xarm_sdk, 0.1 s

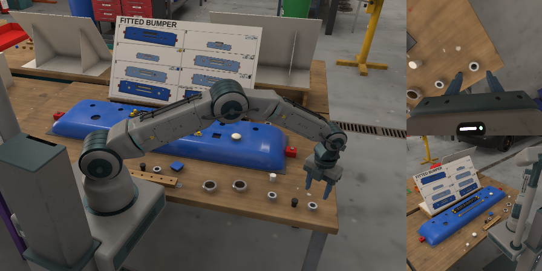R 408 -577 87, 0 0 -100, -35 -94 0, 56. Base. Camera -502 -561 890, 75 33 -57, 41 -91 0
arm.set_servo_cartesian([408.3, -576.7, 86.8, 180.0, 0.2, -20.6])
arm.set_gripper_position(429)
base.move(0.0, 0.0, 0.0)

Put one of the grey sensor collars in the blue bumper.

arm.set_servo_cartesian([408.3, -576.9, 82.7, 180.0, 0.1, -20.6])
arm.set_gripper_position(352)
base.move(-0.2, 0.0, 0.0)
